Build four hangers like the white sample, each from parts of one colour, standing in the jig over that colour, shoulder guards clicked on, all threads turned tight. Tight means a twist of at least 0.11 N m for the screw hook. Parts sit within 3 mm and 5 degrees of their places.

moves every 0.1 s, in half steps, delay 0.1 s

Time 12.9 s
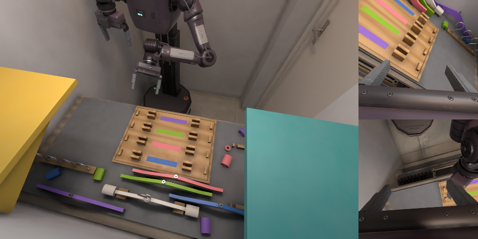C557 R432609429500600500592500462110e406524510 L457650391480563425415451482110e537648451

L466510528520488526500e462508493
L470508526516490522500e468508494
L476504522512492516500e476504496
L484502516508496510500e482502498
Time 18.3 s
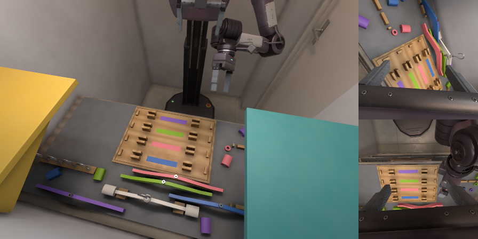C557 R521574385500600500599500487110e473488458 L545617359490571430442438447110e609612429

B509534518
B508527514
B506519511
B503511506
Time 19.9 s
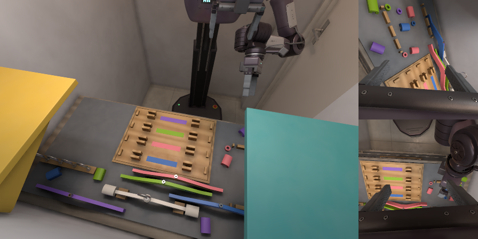C557 R543573378500600500600500492110e493488447 L568617355494570429445439443110e631612427

L499518529502510482500e526492512
L497516530500516473500e535478501
L497520537500528460500e537470497
L496528539500540452500e536470499
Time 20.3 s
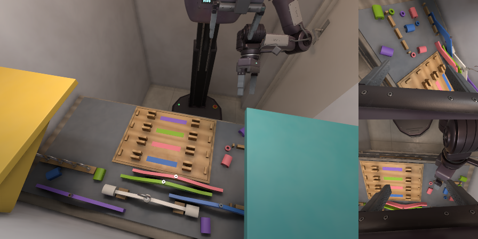C557 R543573379500600500600500492110e493488447 L568622361499572430429450450110e638609430

L502538540497550449500
L508550542495558450500
L509552545495560450500
L511550545495556450500
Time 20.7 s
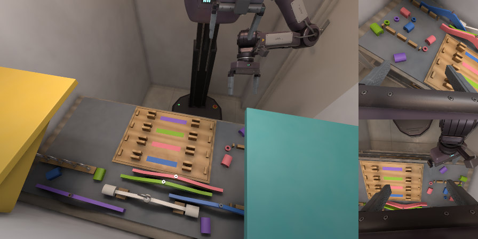C557 R543573378500600500600500492110e493488447 L570633370498569428401488491110e648606439

L509544538497550455500
L508538534500542460500
L507534532501534469500
L506532529503526478500
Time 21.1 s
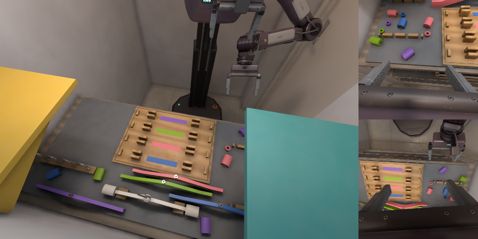C557 R543573379500600500600500492110e494488447 L573641377496569428404517522110e654605447

L504528528502516488500e511498531
L504518522499506496500
L500508515
L498500506500500500500
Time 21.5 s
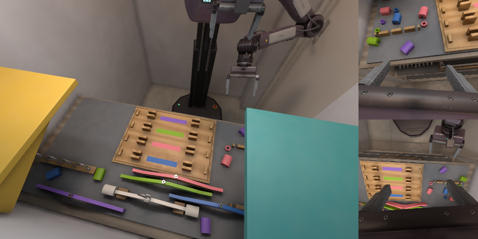C557 R543573379500600500600500492110e493488447 L575647381494570429408524532110e657603452

hold
L497500503
hold
hold
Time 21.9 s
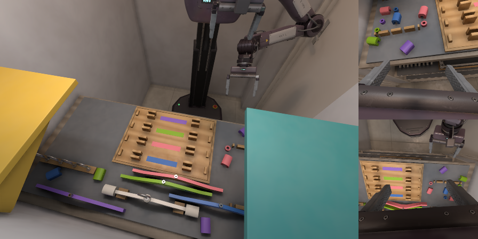C557 R543573378500600500600500492110e493488447 L575647381494571429408524532110e657603453

hold
hold
L494498505
hold
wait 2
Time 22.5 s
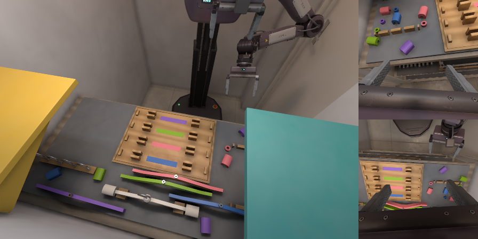C557 R543573378500600500600500492110e493488447 L574647381494571429408524532110e657603452

R499500504
R501504503501500498500
R506508500499500496500
R513514498498502493500
R520522498499504489500
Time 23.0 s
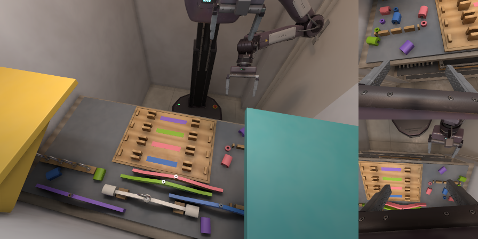C557 R544574378501600500600499492110e493488446 L574647381494571429408524532110e657603452

R526528496500504485500
R532532493499504483500
R538536493500508481500e474528450
R544536493501510477500e469536444
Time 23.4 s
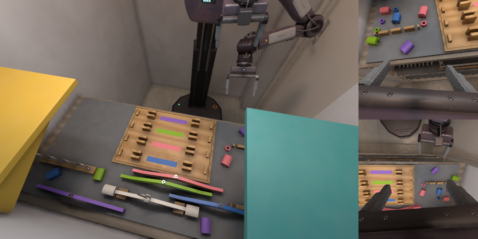C557 R550581376511599500599489489110e490491439 L574647381494571429408524532110e657603452

R547536492500514473500e467540446
R549536492501518471500e463546444
R551534491501520469500e461554444
R552532487503524465500e461562444
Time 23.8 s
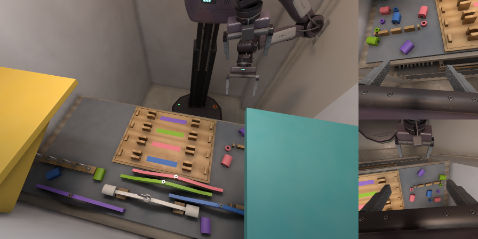C557 R563590374533594498592468477110e480503424 L574647381494571429408524532110e657603452

R550528482505530464500e458568447
R543522478505534464500e457576451
R536520472507538464500e454584454
R526520464509544463500e454590460
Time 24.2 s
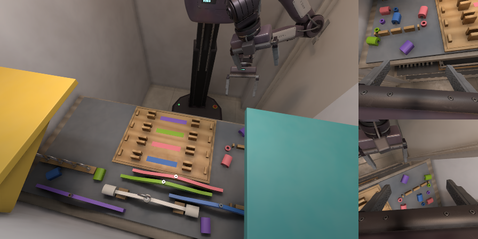C557 R573596370553584492575449458110e473515416 L574647381494571429408524532110e657603452

R513520458511548464500e453594469
R498522453513552466500e453598477
R483524447515554467500e456596486
R467532444514558469500e455598496
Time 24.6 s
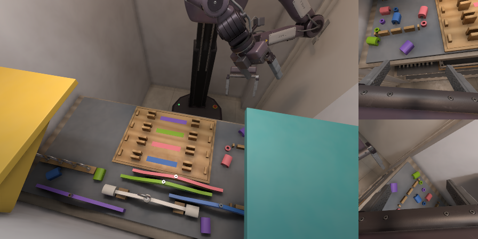C557 R576601360568569476539438432110e462535409 L574647381494571429408524532110e657603452

R451538443515560473500e457602503
R434546444516560476500e458596514
R420556448517562480500e460590521
R409562457516562484500e464584527
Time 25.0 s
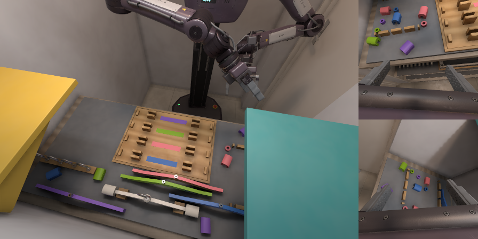C557 R566610346565559453490444417110e452556410 L574647381494571429408524532110e657602453

R400564464515560486500e465574533
R395570475514558490500e470572537
R392572485514554494500e473564538
R390570495514552496500e475554538
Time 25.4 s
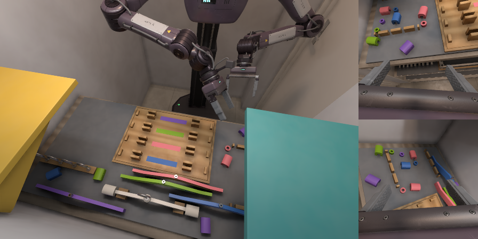C557 R541627337542561432443459428110e442577419 L574647381494571429408524532110e657603452

R392566502511550497500e477548539
R398560510508544500500e479542540
R407554515508540502500e485534535
R416548520508536502500e489526530
